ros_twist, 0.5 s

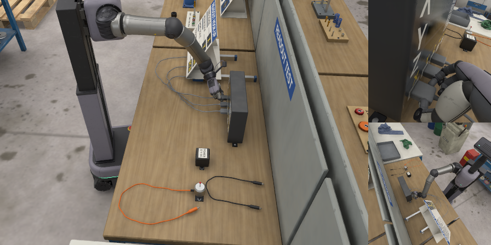R 578 -308 52, 53 -18 -83, -29 -96 2, 14, tips 13 21 91, 14 56 92, 5 37 53, -8 36 47. Base. Camera 190 -1521 1135, 11 70 -71, 99 -15 0

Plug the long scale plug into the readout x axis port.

twist: {linear: {x: 0.000, y: 0.001, z: -0.001}, angular: {x: 0.00, y: 0.00, z: 0.00}}
gripper: {position: 0.019}
thumb: {thumb_x: -0.007, thumb_y: -0.044, thumb_z: 0.016}
index: {index_x: -0.008, index_y: 0.044, index_z: 0.020}
middle: {middle_x: 0.000, middle_y: 0.000, middle_z: 0.000}
ring: {ring_x: 0.000, ring_y: 0.000, ring_z: 0.000}
cmd_vel: {linear: {x: 0.001, y: 0.000}, angular: {z: 0.001}}
